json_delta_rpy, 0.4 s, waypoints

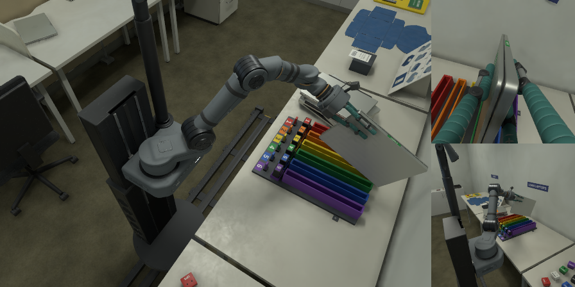R 671 449 353, 91 0 -42, 36 -50 78, 30. Base. Camera 591 -434 1192, -33 51 -79, 84 54 0

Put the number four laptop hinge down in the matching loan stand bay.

{"arm": {"position": {"x": 0.8, "y": -2.3, "z": -20.0}, "rotation": {"roll": -0.1, "pitch": -1.8, "yaw": 0.0}, "grip": 0.00}, "base": {"forward": 0.0, "left": 0.1, "turn_left": 0.0}}
